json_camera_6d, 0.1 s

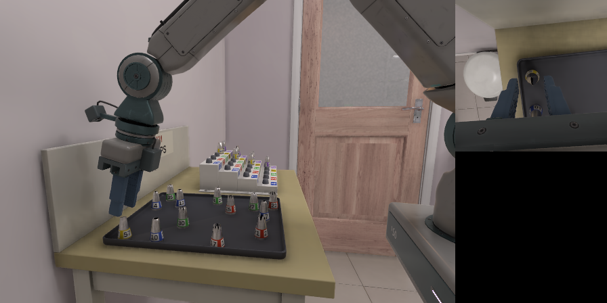R -186 94 451, -25 95 19, 18 -15 97, 33. Camera 233, -1 -99 -16
{"arm": {"position": [-0.186, 0.094, 0.451], "rotation": [-0.952, -0.275, 0.135, 0.181, -0.151, 0.972], "gripper": 0.033}}

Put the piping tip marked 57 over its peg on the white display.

{"arm": {"position": [-0.186, 0.100, 0.453], "rotation": [-0.952, -0.276, 0.134, 0.180, -0.150, 0.972], "gripper": 0.033}}
